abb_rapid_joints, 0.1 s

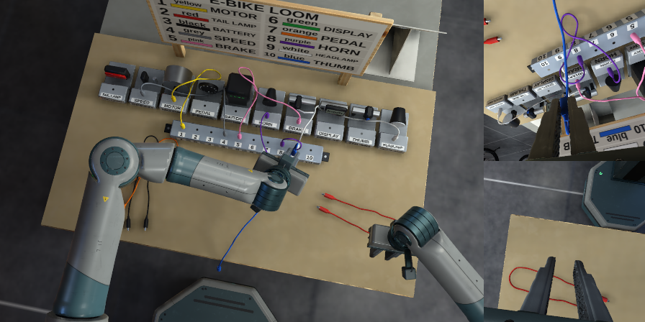R joints 78 70 -76 120 95 -101 51, 448 -398 1032, -18 0 -98, 0 100 0, 28. L joints 95 5 -105 99 55 -69 87, 664 -131 1029, 57 -18 -80, 31 95 0, 12. Torso joints 776. Base. Camera 340 -67 2308, 22 5 -98, 19 -98 -1
T_ROB_R: MoveAbsJ [78.0,69.6,-75.6,120.0,95.5,-101.4,50.8], vmax, fine, tool0;
T_ROB_R: g_MoveTo 27.7;
T_ROB_L: MoveAbsJ [95.4,5.1,-104.6,99.3,55.0,-69.3,87.3], vmax, fine, tool0;
T_ROB_L: g_MoveTo 11.6;
Set_torso [776.1];
Set_base [0.0,0.0,0.0];

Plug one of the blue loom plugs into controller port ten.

T_ROB_R: MoveAbsJ [78.7,69.6,-75.1,120.0,96.4,-102.3,50.9], vmax, fine, tool0;
T_ROB_L: MoveAbsJ [89.7,-2.1,-107.5,84.5,51.1,-63.0,84.3], vmax, fine, tool0;
T_ROB_L: g_MoveTo 0.0;
Set_torso [767.8];
Set_base [-0.2,0.0,0.0];
